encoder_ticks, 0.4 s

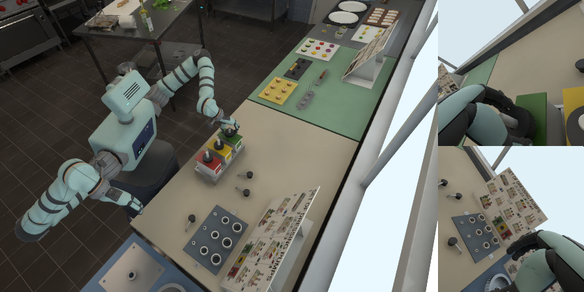R joints 136 125 -73 127 148 -117 75, 337 -377 300, 0 0 -100, 100 -1 0, 57, tips 12 5 104, 20 74 105, 5 74 105. L joints 130 67 -101 121 109 -98 135, 511 166 144, -1 0 -100, -90 -43 1, 42, tips 14 -11 104, 20 -66 105, 6 -66 105. Torso joints 168. Base. Camera 768 -604 1019, -25 59 -77, 95 31 -7
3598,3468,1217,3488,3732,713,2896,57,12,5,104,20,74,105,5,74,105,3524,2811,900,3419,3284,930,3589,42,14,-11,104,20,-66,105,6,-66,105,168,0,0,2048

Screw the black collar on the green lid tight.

3598,3468,1217,3488,3731,712,2895,57,12,4,105,20,74,105,5,74,105,3329,2974,1086,3431,3210,1277,2794,27,14,-30,101,19,-56,103,6,-55,102,168,0,0,2048
